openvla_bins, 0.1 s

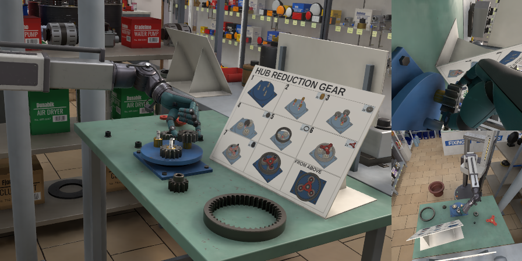R -22 9 1317, 11 81 -58, 98 -1 18, 26, tips 14 15 122, 15 78 123, 7 33 70, -8 29 64, -18 31 57. Base. Camera 480, 5 -95 -30

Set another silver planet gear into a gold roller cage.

128 130 129 128 128 128 30 128 128 128 128 128 128 128 128 128 128 128 128 128 128 128 128 128 128
